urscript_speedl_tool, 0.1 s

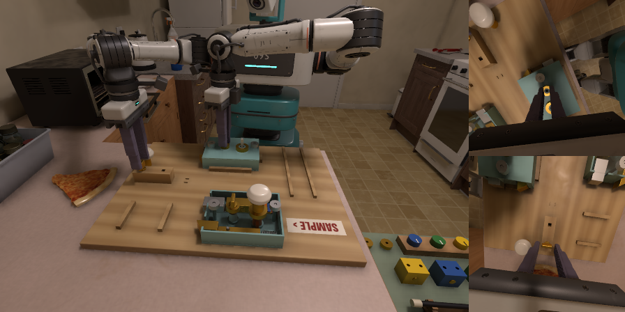R -243 348 535, 0 100 0, -8 0 -100, 39. L -29 352 640, 0 100 0, 37 0 93, 15. Base. Camera 1331, 0 53 85, 100 0 0

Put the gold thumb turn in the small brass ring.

speedl(in_tool([0.002, 0.000, 0.032, 0.00, 0.00, 0.00]), a=5) # right
rq_move(178) # right
speedl(in_tool([0.000, 0.000, 0.000, 0.00, 0.00, 0.00]), a=5) # left
rq_move(226) # left
set_base([0.000, 0.000, 0.00])
